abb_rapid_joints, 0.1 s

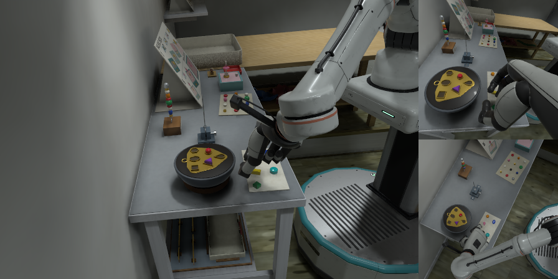R joints -29 55 62 -68 109 139, 703 160 76, 37 -23 -90, -60 -80 -5, 11, tips 25 44 154, 25 90 157, 9 61 105, -14 57 94, -30 56 84. Torso joints 481. Base. Camera 961 698 540, -25 -80 -54, -94 34 -7
MoveAbsJ [-28.7,55.2,61.7,-68.2,108.8,138.6], vmax, fine, tool0;
g_MoveTo 10.7;
Set_thumb [24.8,43.8,154.3];
Set_index [25.0,90.1,156.9];
Set_middle [8.6,61.4,105.2];
Set_ring [-13.9,57.0,93.6];
Set_little [-30.0,55.6,84.3];
Set_torso [481.3];
Set_base [0.0,0.0,0.0];

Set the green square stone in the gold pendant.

MoveAbsJ [-28.5,64.2,46.3,-70.5,127.3,135.1], vmax, fine, tool0;
g_MoveTo 10.5;
Set_thumb [24.8,43.5,154.3];
Set_index [24.3,90.0,156.2];
Set_middle [8.3,61.8,105.0];
Set_ring [-14.0,57.1,93.8];
Set_little [-30.4,55.6,83.7];
